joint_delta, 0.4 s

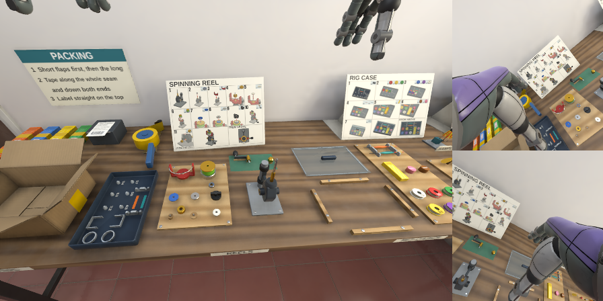R joints 135 43 -62 95 -103 105 -133, 529 -187 459, 0 0 -100, 100 0 0, 96, tips 15 -12 123, 21 106 124, 4 106 125, -13 107 122. L joints 146 50 -59 103 90 -115 52, 430 212 513, 0 0 -100, -100 0 0, 96, tips 15 12 123, 21 -106 124, 4 -106 125, -13 -107 122. Torso joints 418. Base. Head 4 40. Camera 175 8 508, 76 6 -64, 7 -100 0

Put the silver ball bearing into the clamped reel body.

R500499500499500500499500 L500500500499499500499500 B527462528
